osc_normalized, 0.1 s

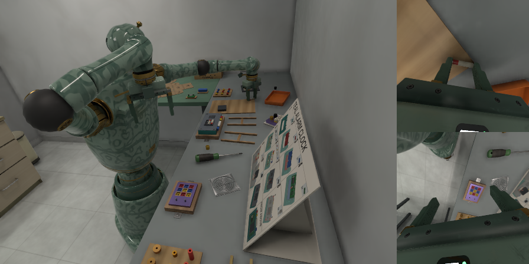R 347 -182 1081, -1 0 -100, 82 57 -1, 110. L 563 571 823, -1 2 -100, 66 75 1, 43. Base. Camera 750 -757 1404, -34 79 -51, 94 33 -12

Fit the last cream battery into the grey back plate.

[0.000, 0.000, 0.000, 0.000, 0.000, 0.000, -1.00, -0.001, -0.002, 0.014, 0.000, 0.000, 0.000, 0.32, 0.000, 0.000, 0.000]
